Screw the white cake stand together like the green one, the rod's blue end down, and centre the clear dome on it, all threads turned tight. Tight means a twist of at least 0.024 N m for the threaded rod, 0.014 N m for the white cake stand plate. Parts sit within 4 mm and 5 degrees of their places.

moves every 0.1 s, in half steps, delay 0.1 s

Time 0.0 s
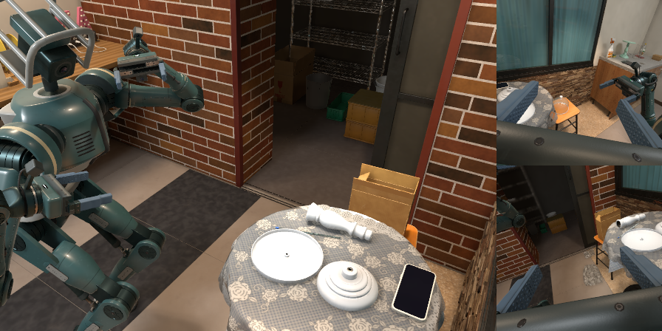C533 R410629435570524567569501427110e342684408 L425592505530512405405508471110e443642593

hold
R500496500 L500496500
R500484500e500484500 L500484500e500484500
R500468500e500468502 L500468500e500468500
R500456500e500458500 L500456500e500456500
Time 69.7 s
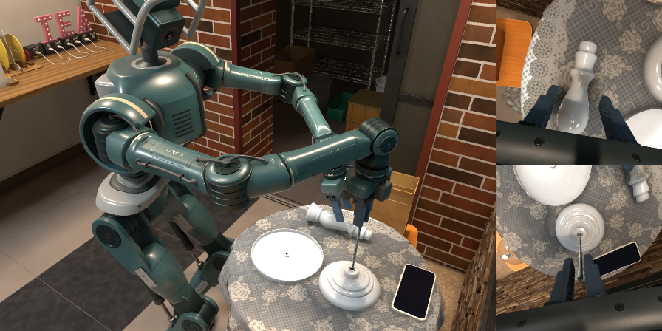C533 R561643419500600501553499585015e490600398 L567680473528595485451500413058e531616552

R500500498500390500500
R500500500500414502500
R500500500500458502500
hold
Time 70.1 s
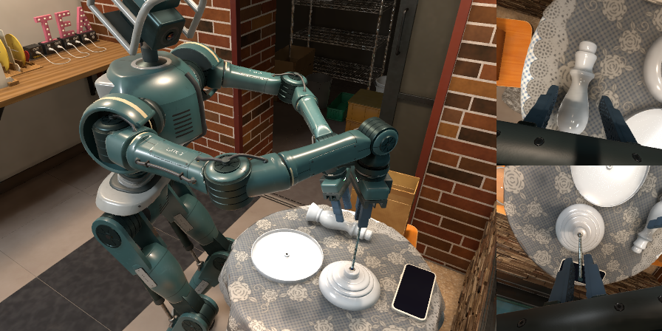C533 R561643419499600501486499599015e490599398 L567680473528595485451500413058e531616552

hold
R502500500
R504500501500500500485
hold
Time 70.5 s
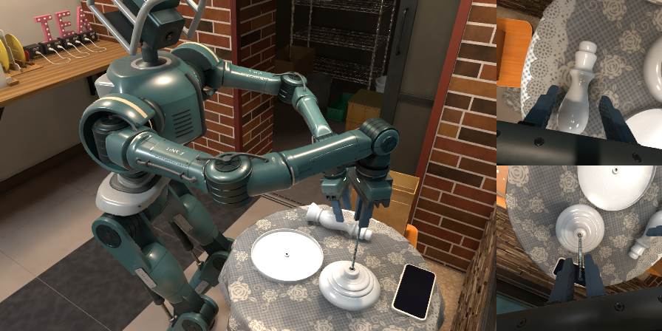C533 R561643419499600501485499599011e490599398 L567680473528595485451500413058e531616552

hold
hold
R500500500500508498500
R500502500500548498500
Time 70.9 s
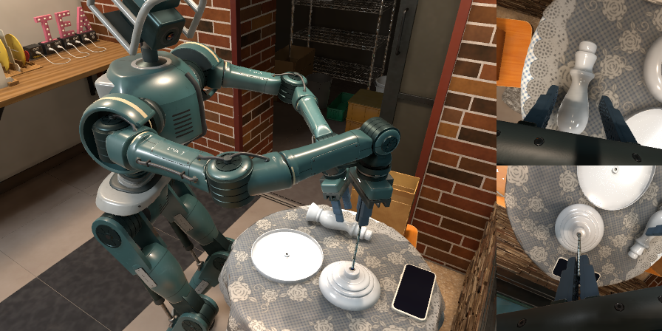C533 R561643419499600501487499599005e490599398 L567680473528595485451500413058e531616552

R500502500500588500500
R502502500500606500500
R500502500500610500500
R500502500498612500500
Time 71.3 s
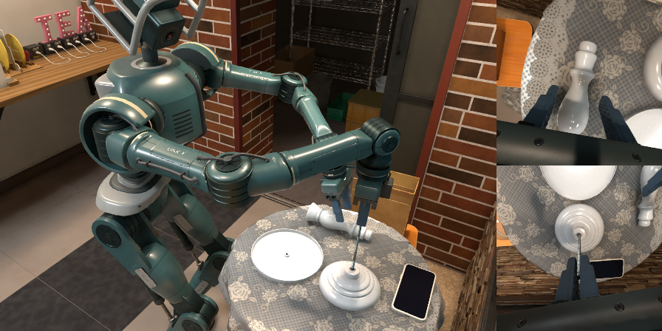C533 R561643419499600502557499582005e490600398 L567680473528595485451500413058e531616552

R500502500498610500500e502510500
R500502500500612500500
R500502500500612500500
R500502500498610500500
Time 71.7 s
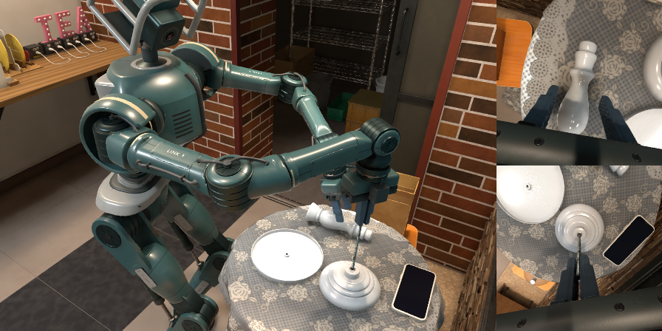C533 R561643419500600502599500513005e490601398 L567680473528595485451500413058e531616552

R500502500498612500500
R500502500498612500500
R500502500500610500500
R500502500500610500500
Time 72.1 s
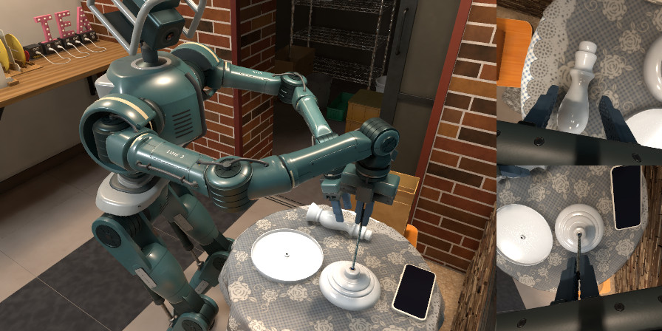C533 R561643419500600502576501435005e490602398 L567680473528595485451500413058e531616552

R500502500498612500500
R502502500498614500500
R502502500500612500500
R500500498500612500500
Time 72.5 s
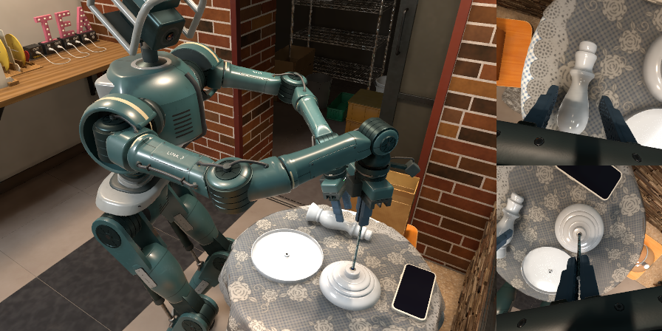C533 R561643419500600501503501400005e490602398 L567680473528595485451500413058e531616552

R500500500500612500500
R502502500500612500500
R502502500500612500500
R500500500500612500500
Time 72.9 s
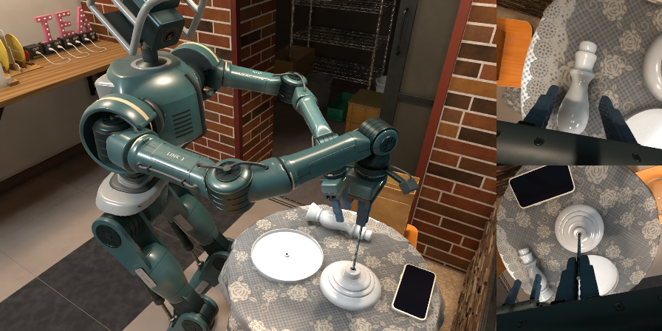C533 R561643419501600501428501431005e490603399 L567680473528595485451500413058e531616552

R500500500500612500500e503514506
R500502500500612500500
R500500500500612500500
R500500500500612500500
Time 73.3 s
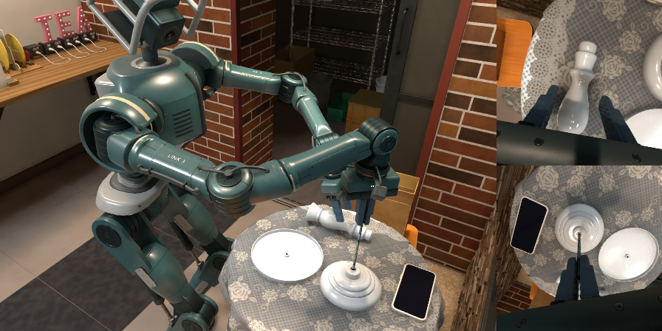C533 R561643419500600500400500507005e491606400 L567680473528595485451500413058e531616552

R500500500500612500500
R500500500500612500500
R500500500500596500510
R500500500500518500500
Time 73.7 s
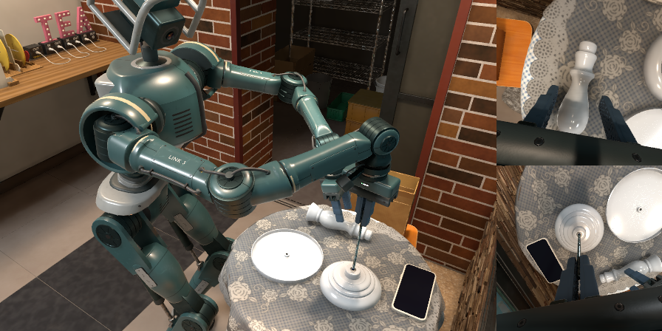C533 R561643419500600500436499577010e491607400 L567680473528595485451500413058e531616552

R500498500500434500500
R500498500500396500500
R500500500500390500500
R500500500502390500500
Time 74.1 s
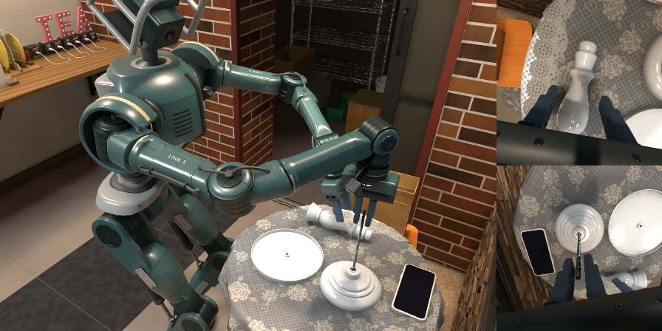C533 R561643419500600500403500524015e491605400 L567680473528595485451500413058e531616552

R500500500500388500500
R500500500500388500500
R500500500500388500500
R500500498500390500500
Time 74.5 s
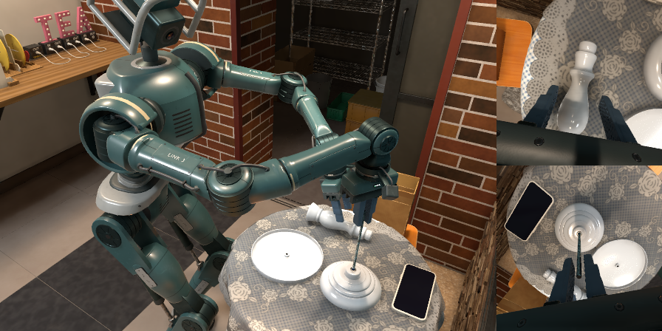C533 R561643419500600501418501443015e490604399 L567680473528595485451500413058e531616552

R500500500500390500500
R500500500500388500500
R500502500500388500500
R500500500500390500500
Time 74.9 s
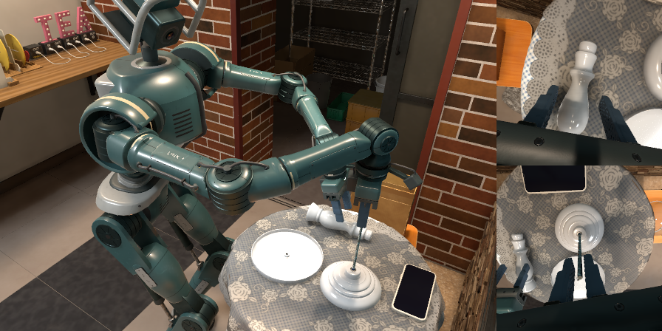C533 R561643419501600501487501401015e490603398 L567680473528595485451500413058e531616552

R500500500500390500500
R500500500500388500500
R500500500500388502500
R500500500500388502500
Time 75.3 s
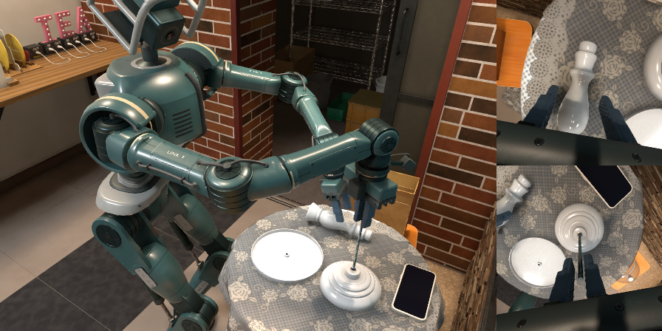C533 R561643419500600501565501424015e490602398 L567680473528595485451500413058e531616552

R498500500500388500500
R498500500502388500500
R500500500502390500500
R502500500500390500500
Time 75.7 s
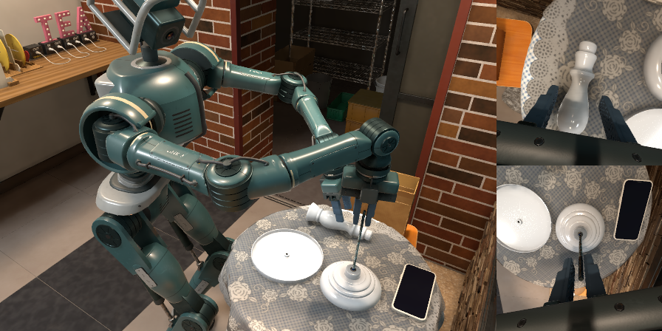C533 R561643419500600502600500497015e490601398 L567680473528595485451500413058e531616552

R500500500500390500500
R500500500500388500500
R500500500500388500500
R500500500500388500500
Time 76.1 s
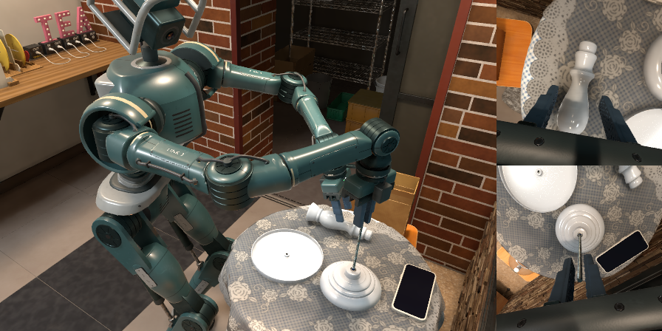C533 R561643419500600501569499572015e490600398 L567680473528595485451500413058e531616552

R500500500500390500500
R500500500500388500500
R500500500500396502500
R500500500500436502500
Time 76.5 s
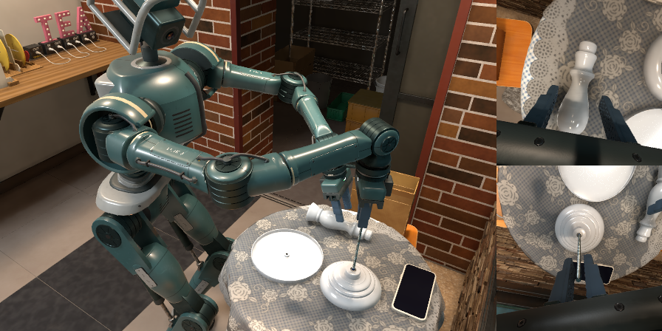C533 R561643419500600501495499600015e490599398 L567680473528595485451500413058e531616552

R500500500500476500500
hold
hold
R500500500500502500485
hold
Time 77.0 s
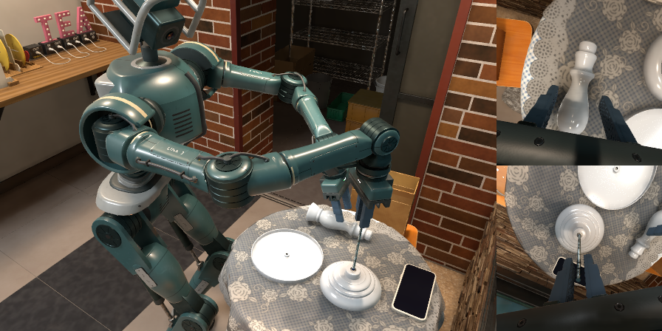C533 R561643419500600501484499599015e490599398 L567680473528595485451500413058e531616552

hold
hold
R500500500500508500500
R500500500500546500500
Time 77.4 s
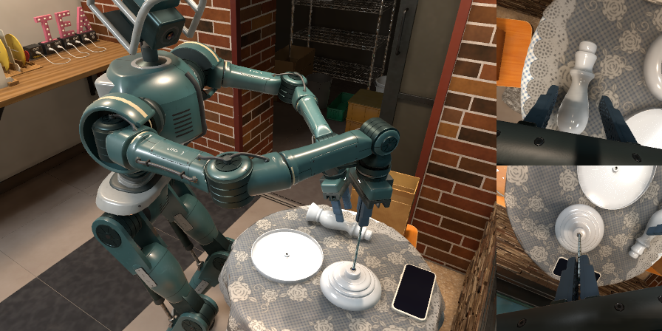C533 R561643419500600501486499599005e490599398 L567680473528595485451500413058e531616552

R500502500500588500500
R500502500500606500500
R500502500500610500500
R500502500500612500500e502510500
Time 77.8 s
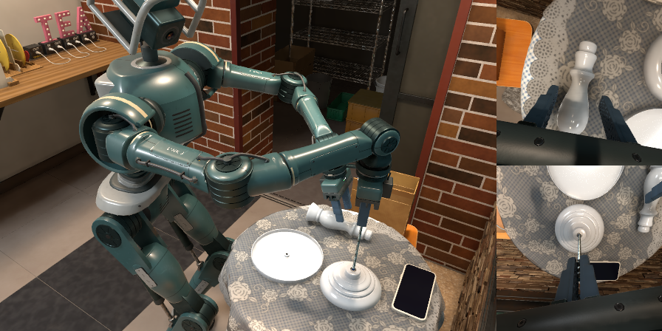C533 R561643419500600501548499588005e490600398 L567680473528595485451500413058e531616552

R500502500498612500500
R500500500498610500500
R500502500500610500500
R500502500500614500500
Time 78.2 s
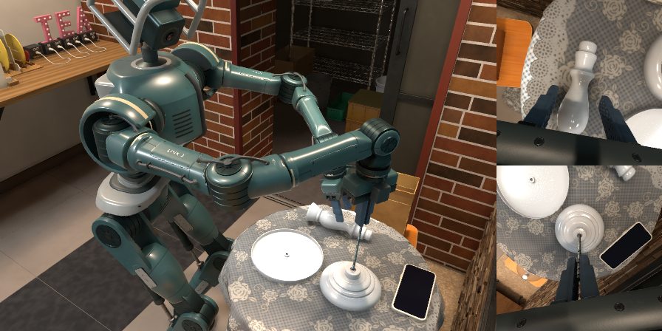C533 R561643419500600502597500524005e490601398 L567680473528595485451500413058e531616552

R500500500498612500500
R500502500498610500500
R500502500500612500500
R500500500500612500500
